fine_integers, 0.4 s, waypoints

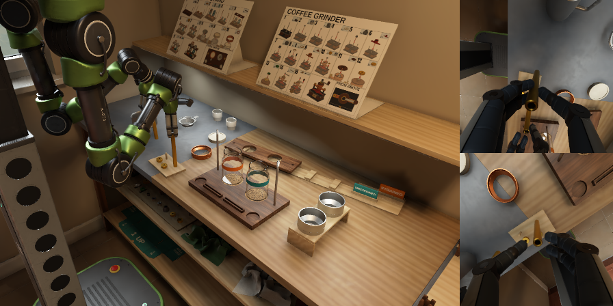R 411 -70 990, 0 0 -100, -55 -84 0, 28, tips 0 -23 146, 12 21 146, -12 22 146. L 418 68 1016, 0 0 -100, 100 4 0, 4, tips 0 10 145, 12 -12 146, -12 -11 146. Base. Camera -253 -1091 1623, 59 62 -52, 73 -68 0
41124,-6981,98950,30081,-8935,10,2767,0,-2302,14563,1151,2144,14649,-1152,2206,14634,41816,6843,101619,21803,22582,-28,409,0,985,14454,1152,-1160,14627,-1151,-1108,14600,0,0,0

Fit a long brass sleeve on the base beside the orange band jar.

41118,-6954,95106,30171,-8857,106,2787,0,-2281,14482,1152,2224,14632,-1152,2224,14614,41813,6815,101643,21882,22583,12,0,0,186,14131,1151,-435,14314,-1152,-476,14367,-1,2,1
